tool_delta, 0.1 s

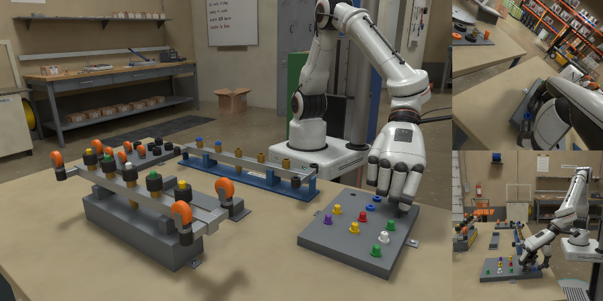R 380 381 634, -4 100 -7, -49 -8 -87, 15, tips 24 41 154, 25 92 157, 9 62 105, -14 57 94, -30 55 85. Base. Camera 402, -2 33 94, 100 5 0

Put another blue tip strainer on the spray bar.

R500500502500500500494t500504501i500495500m500500500r500500500l500500500 B500500500
